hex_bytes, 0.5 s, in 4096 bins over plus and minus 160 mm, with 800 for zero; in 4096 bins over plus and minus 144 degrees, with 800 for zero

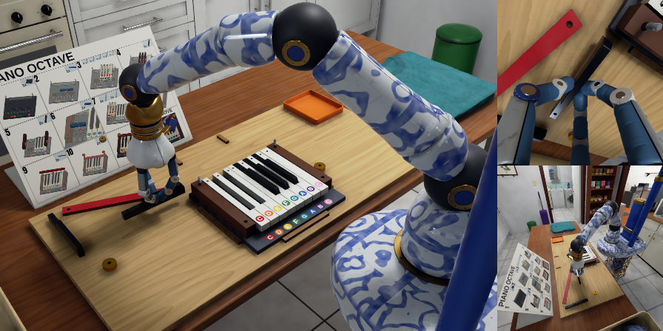R -200 693 851, 0 100 0, 64 0 -77, 7, tips 0 -17 147, 6 6 146, -8 6 145. Base. Camera 765, -1 59 81, 100 2 0

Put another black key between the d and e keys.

A9097A57D8088159ADFFF8008008008087F17FE800800800800800800
